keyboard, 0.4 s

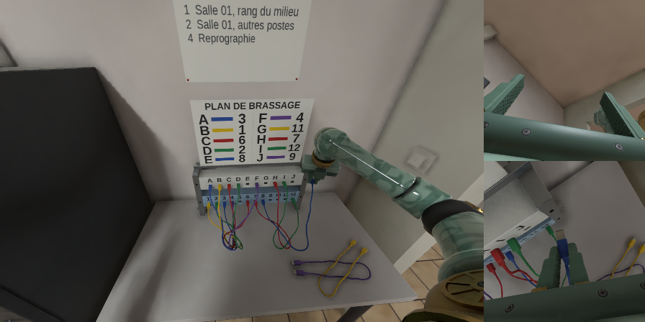R 274 394 491, 10 94 33, 97 -1 -26, 13. L -390 166 -78, 13 -99 6, 78 6 -63, 110. Base. Head -25 32. Camera 1468, 0 53 85, 100 0 0

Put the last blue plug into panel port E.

R> a57 r45 s8 q7 x13
